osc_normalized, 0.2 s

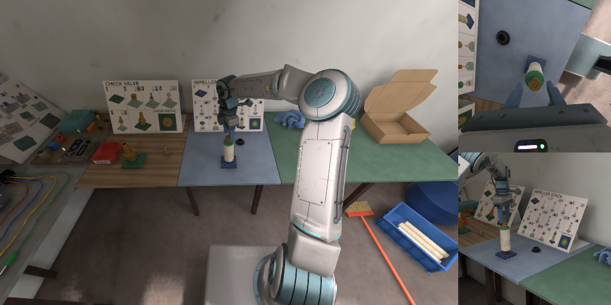R 592 158 998, 0 0 -100, -91 -41 0, 50. Camera 3 151 1524, 67 1 -74, 1 -100 0

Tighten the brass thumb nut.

[-0.040, -0.014, 0.173, 0.000, 0.000, 0.000, 0.09]
